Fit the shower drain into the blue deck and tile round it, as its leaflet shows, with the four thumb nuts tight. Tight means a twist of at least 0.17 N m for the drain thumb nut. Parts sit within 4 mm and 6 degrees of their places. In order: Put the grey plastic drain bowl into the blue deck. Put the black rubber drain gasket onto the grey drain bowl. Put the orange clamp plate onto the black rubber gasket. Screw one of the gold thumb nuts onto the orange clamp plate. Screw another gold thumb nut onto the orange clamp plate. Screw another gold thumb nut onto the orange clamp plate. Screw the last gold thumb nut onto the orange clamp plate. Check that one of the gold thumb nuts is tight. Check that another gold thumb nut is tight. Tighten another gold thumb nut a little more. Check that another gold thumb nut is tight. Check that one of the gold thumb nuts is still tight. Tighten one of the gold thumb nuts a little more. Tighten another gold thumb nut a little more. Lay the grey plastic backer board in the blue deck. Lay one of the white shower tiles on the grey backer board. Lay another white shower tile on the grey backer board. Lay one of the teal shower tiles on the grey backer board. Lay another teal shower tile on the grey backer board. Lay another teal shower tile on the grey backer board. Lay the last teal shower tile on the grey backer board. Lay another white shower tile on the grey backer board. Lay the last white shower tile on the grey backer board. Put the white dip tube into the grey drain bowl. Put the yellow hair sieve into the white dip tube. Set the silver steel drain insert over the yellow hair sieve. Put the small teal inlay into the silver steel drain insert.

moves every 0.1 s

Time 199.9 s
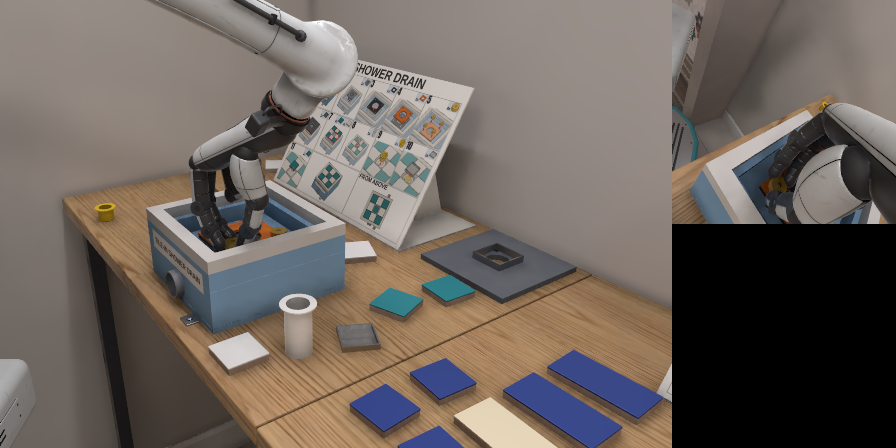C524 R463598457499600499413499549014t521546676i534581678m509582678r486561580l469560572e412493400

R499499499
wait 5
R500500499500523500500
R500500499500546499500
R499499499501555499500
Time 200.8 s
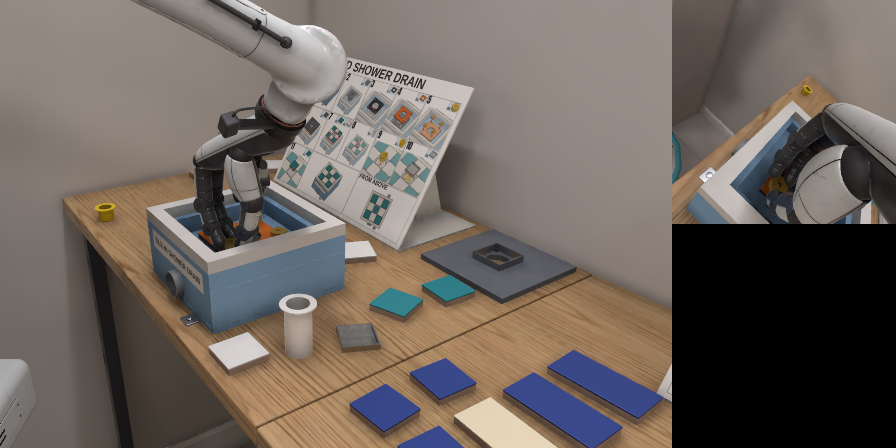C524 R464598457499600499433500574014t521547676i534582678m509582678r486561580l469560572e406490395

R499499499501556499500
R500500499501550498500
R500500499501545498500
R500499499501539498500
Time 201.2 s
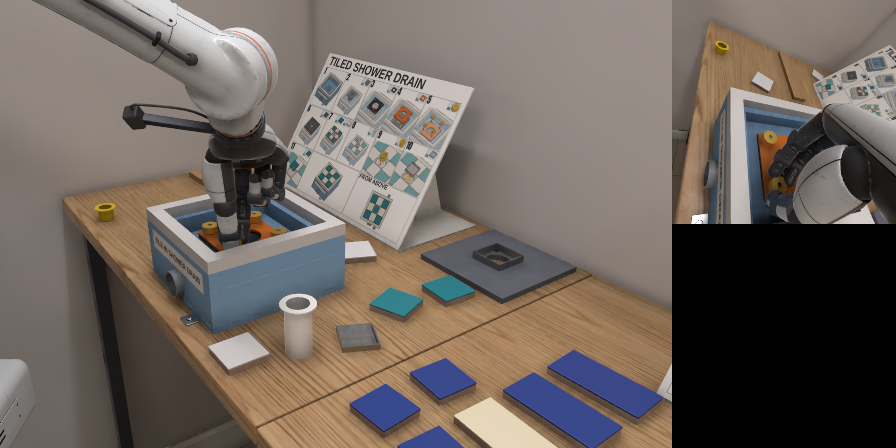C524 R464598457497600499503501600014t521547676i534581678m509582678r486561580l469560572e386485385

R500499499501531498500
R500500499500525498500
R500500499500523498500
R500500499499522498500
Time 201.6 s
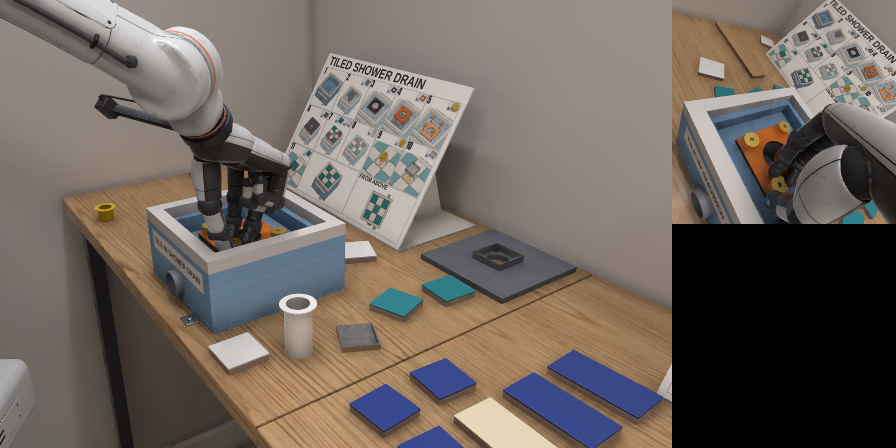C524 R464598457498600500543501590014t521547676i534582678m509582678r486561580l469560572e375485380

R500500499499521499500
R500500499500518499500
R500500499500515499500
R500500499500514499500
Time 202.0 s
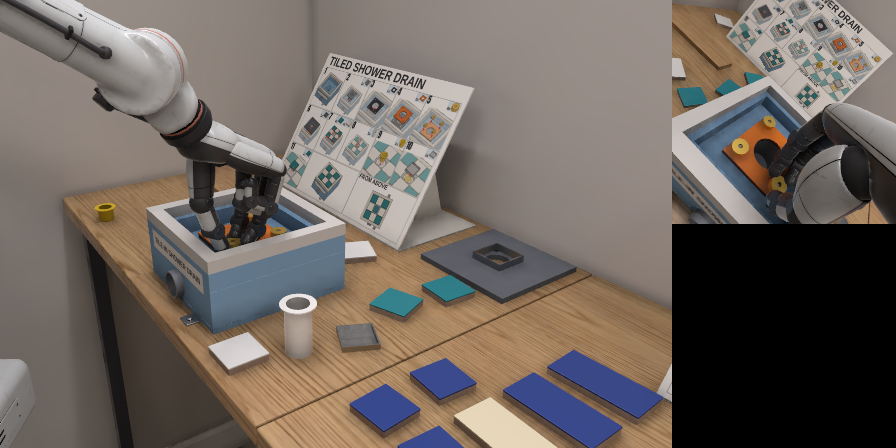C524 R464598456498600500567501574014t522547676i534582678m509582678r486561580l469560572e371486376

R500500500499514499500
R500500500499514500500
R500500500500515500500
R500500499500515500500
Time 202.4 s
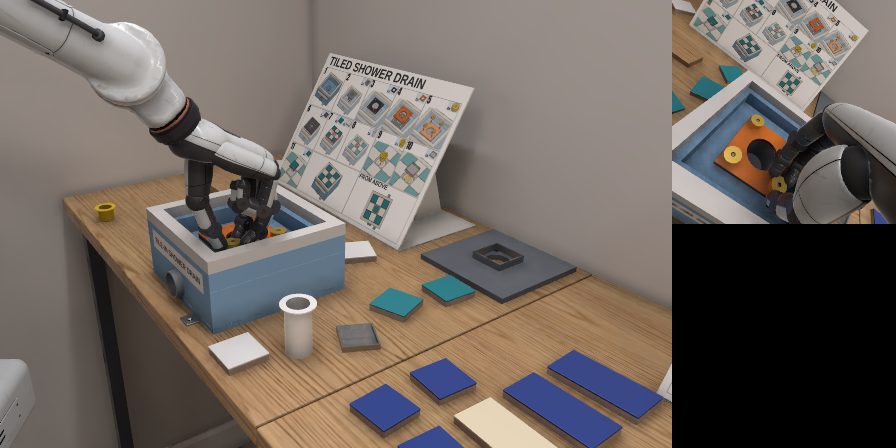C524 R464598456498600500581501558014t521547676i534582678m509582678r486561580l469560572e370486374

R500500499499516500500
R500500500499517500500
R500500500499517500500
R500500499500518500500
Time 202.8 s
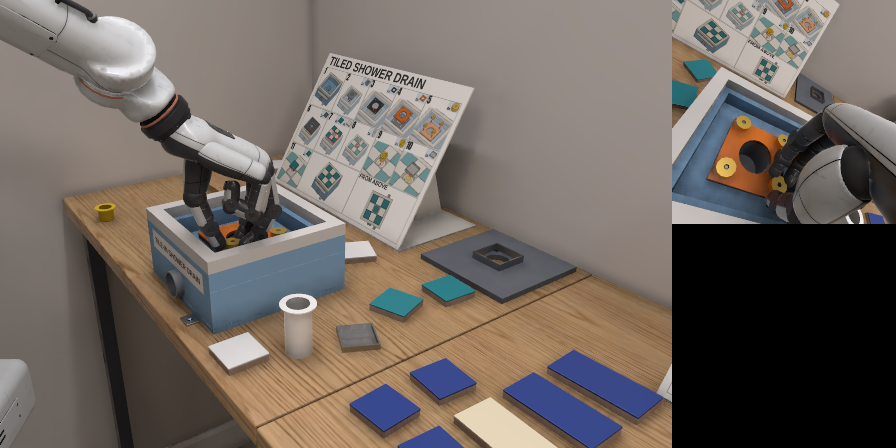C524 R464598456498600500593501536014t521547676i534582678m509582678r486561580l469560572e371486374

R500500499500518500500
R500499500499518500500
R500500499499526500500
R500500499499538500500
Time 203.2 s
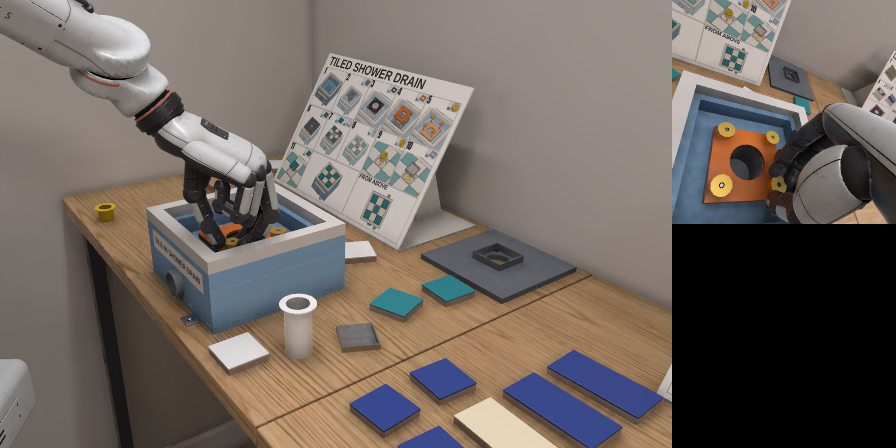C524 R464598456499600501600501505014t522547676i534582678m509582678r486561580l469560572e375485376

R500500499499547500500
R500500499499550501500
R500500499499553501500
R500500499499555502500
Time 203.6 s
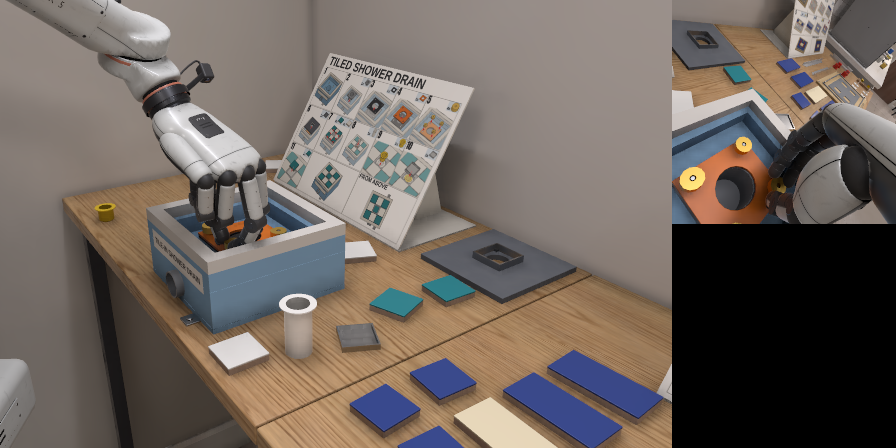C524 R464598456501600501577500436014t521546676i534581678m509581678r486561580l469560572e386486394

R500501498499556503500
R500501499500556502500
R499500499500555502500
R499500499501555502500
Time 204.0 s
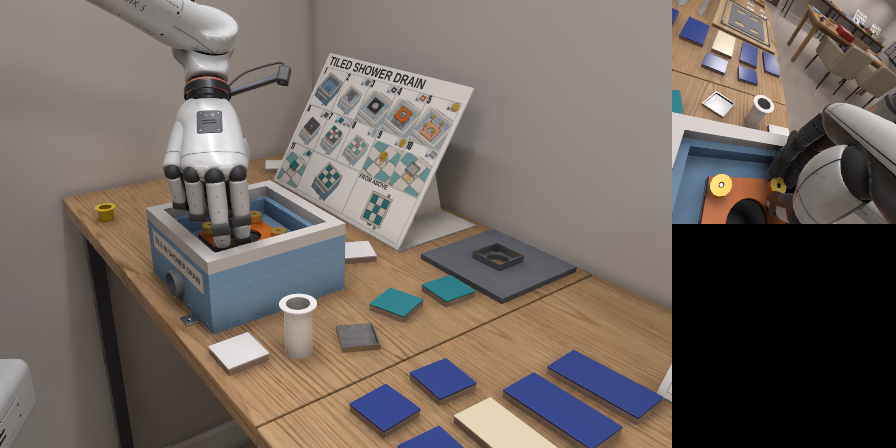C524 R463598456501600500504499400014t521545676i534581678m509581678r486561580l469560572e400493412

R499500499501556502500
R499500499501556502500
R499500499501555501500
R499501499502556501500
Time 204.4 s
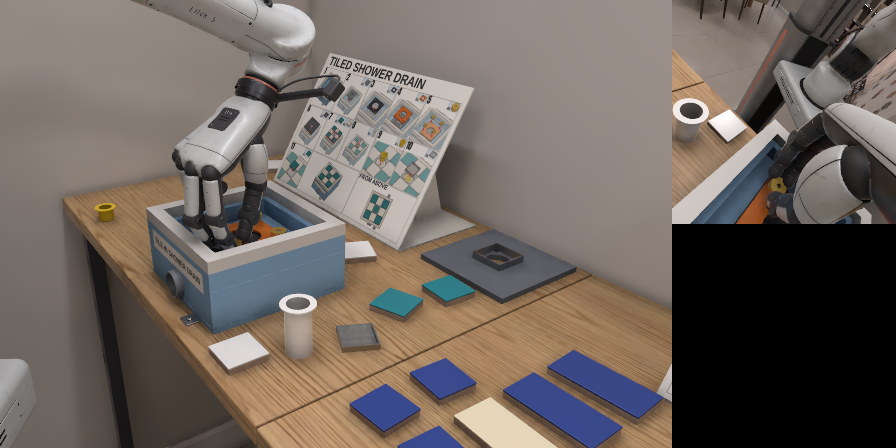C524 R463598456500600498428498431014t520546676i534581678m509581678r486561580l469560572e414499416

R499500499502549500500t501507498i499498499m500497498
R500497499503529500500t500502500i500499500m500499500
R500495499t500499500i500501500m500501500
Rt500499500i500502500m500501500
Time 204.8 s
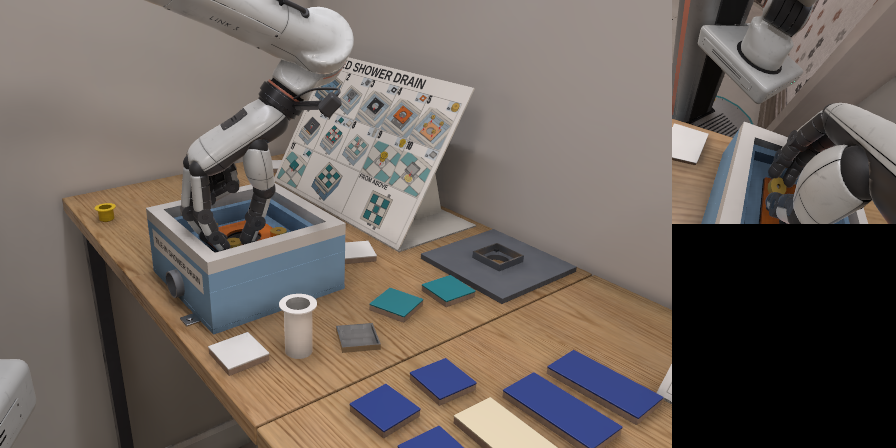C524 R463598456499600498404498471016t520544676i534581678m509582678r486561580l469560572e417499412

Rt500498500i500502500m500502500
Rt500497500i500503500m500502500
Ri500504500m500504500
Rt500499500
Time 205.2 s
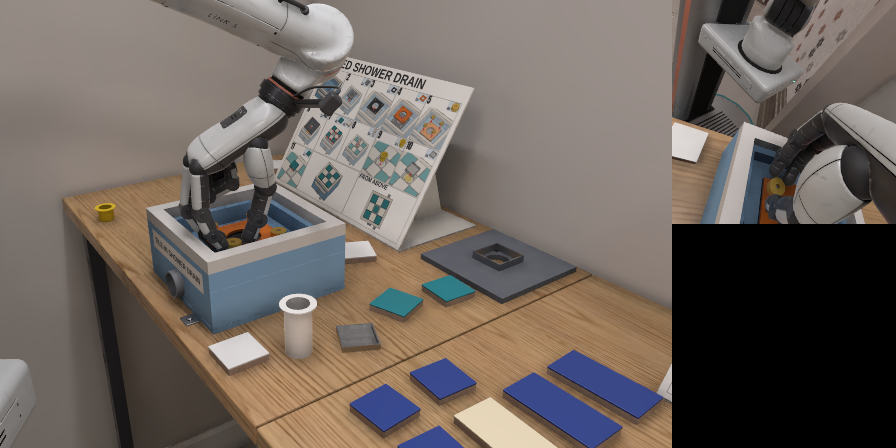C524 R463597456499600500405499470022t520542676i534585678m509585678r486561580l469560572e417499411

Rt501501500i500505500m500505500r500499502l501498503
Rm500504500r500499505l500498505
R499500500r500498505l501497508
Rr500498509l501498507
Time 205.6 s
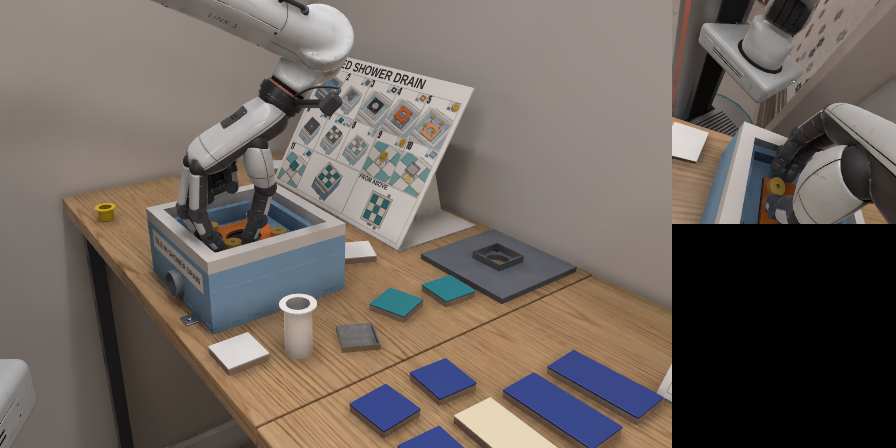C524 R463597457499600500405499470026t520543676i534589678m509590678r486559584l469557577e417499411

R499499500t501500500i500501500r500499506l500500504
R499499500r500501505l500500502
Rr500500503l500500502
R499497499500483500500l501499503
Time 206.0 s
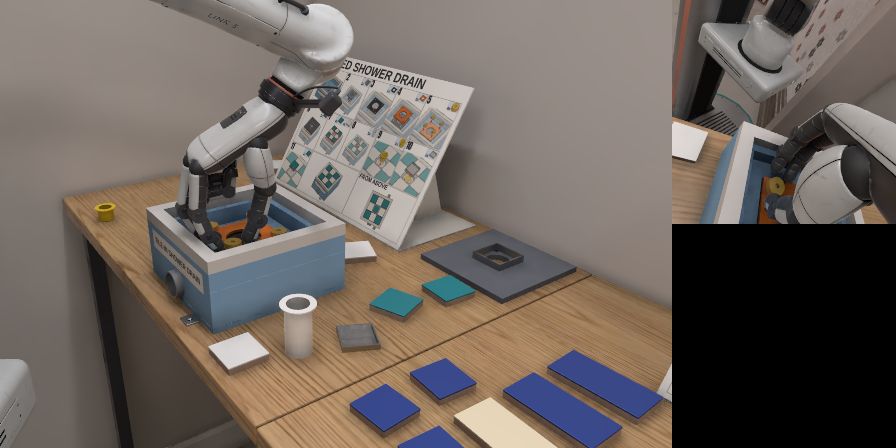C524 R463597457499600500405499470026t521543676i534590678m509590678r486559591l469556582e417499411

R499494499500460500500r500499502
R498495500500448499500r500499502
R498499500499444499500m501503501
R499501499499444499500m501505501
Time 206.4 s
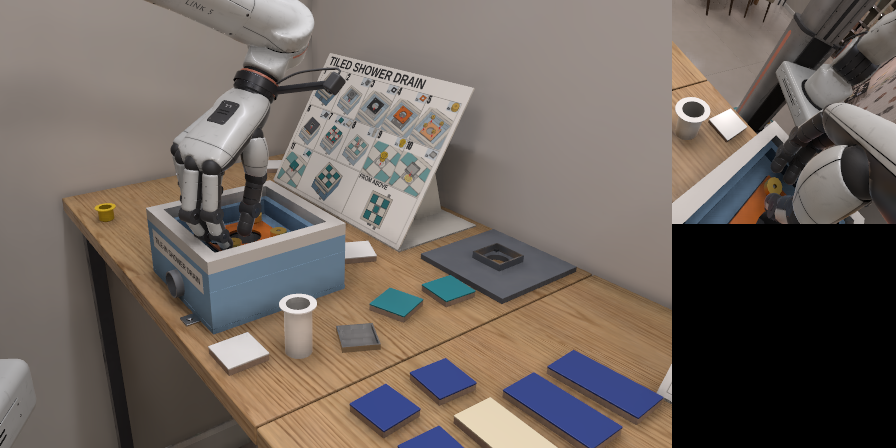C524 R463596457499600501446501416024t521543676i534590678m509586677r486557594l470556584e410497415

R500501499499445499500m501506502
R500500499499443499500m500505501
R499499500499444499500m500501500
R499498500500444499500m500499499
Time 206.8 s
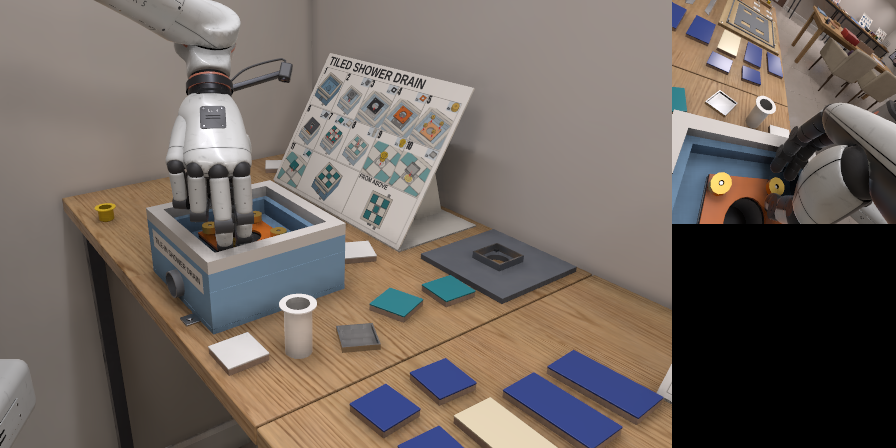C524 R463596456498600500527501404028t521543676i534590678m509592678r486557594l470556584e397491408

R499498500501444499500m500498500
R499499499501445498500m500501501
R500500499501447498500m500504502
R500499499501448499500m500505502
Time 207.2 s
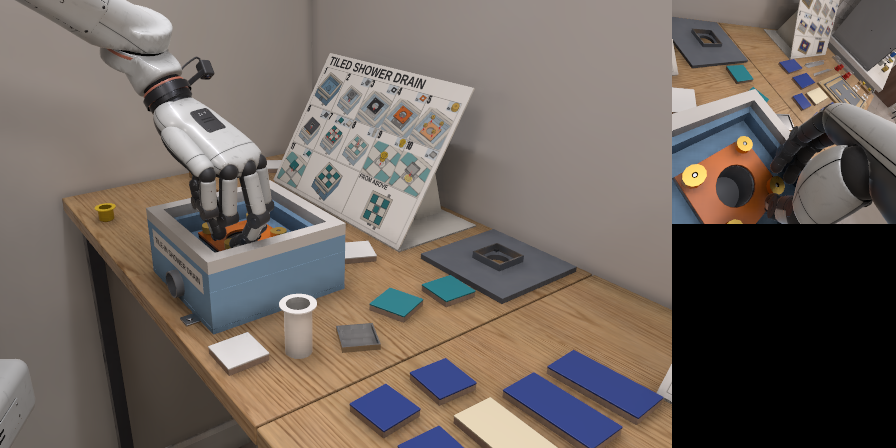C524 R463596457498600499589501454025t521543676i534590678m509587677r486557594l470556584e383485389

R499499499501450499500m500505501
R499498499502456499500
R499498499502468499500m500500499
R500498499502477499500m500499500
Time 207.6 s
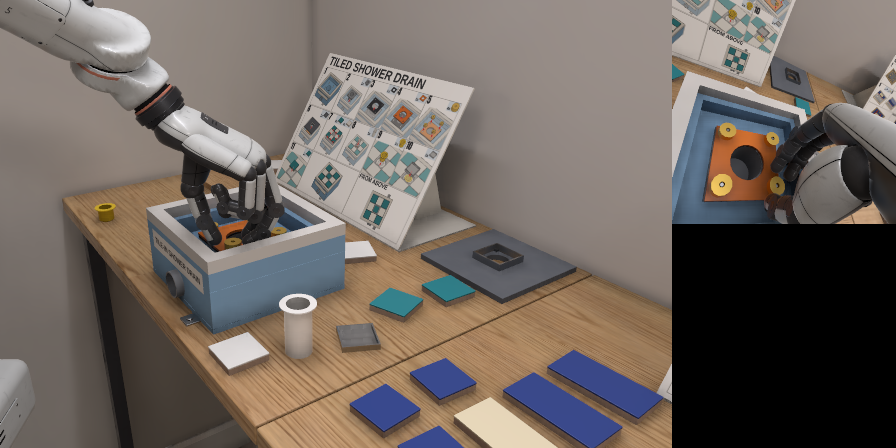C524 R463596456498600499598502517027t521543676i534590678m509592678r486557594l470556584e373486375

R499499500501481499500
R500499500501482499500m500499500
R500499499501482500500
R501499499501482500500
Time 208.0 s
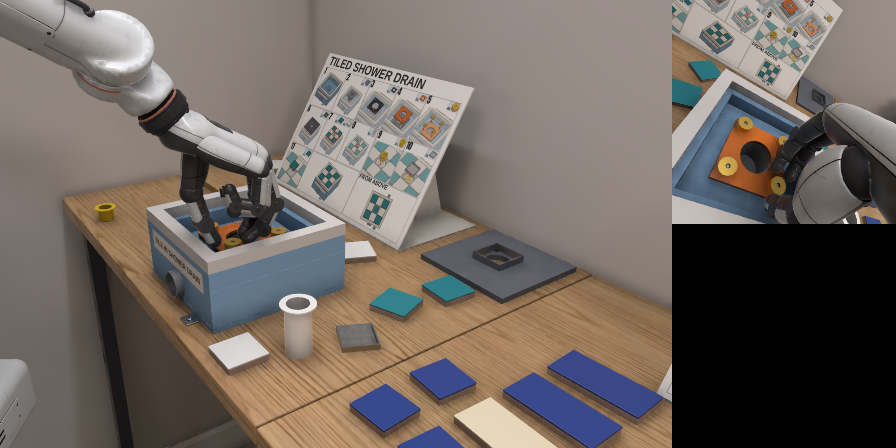C524 R463596457499600499589502545027t521543676i534590678m509591678r486557594l470556584e370486373

R501499499501484500500
R500499500501485500500
R500499500501485500500
R501499499501485500500
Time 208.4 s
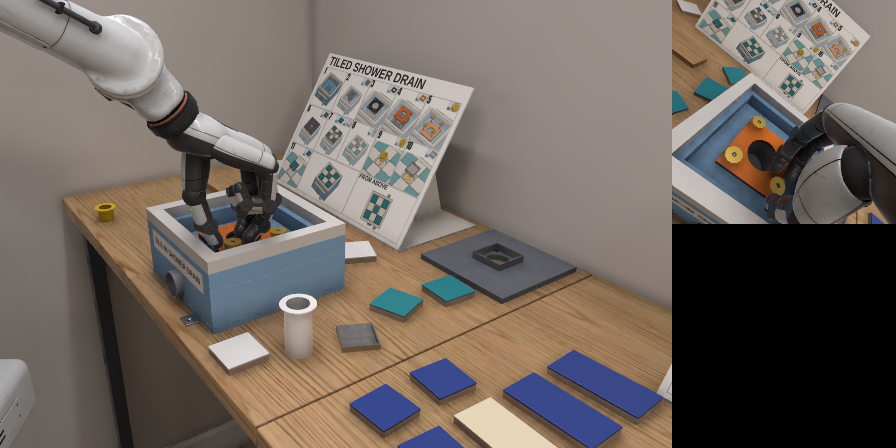C524 R463596456499600499576501565027t521543676i534590678m509590678r486557594l470556584e369486374

R501499499501485500500
R500499500501485500500
R500500500501485501500
R500500500500482501500
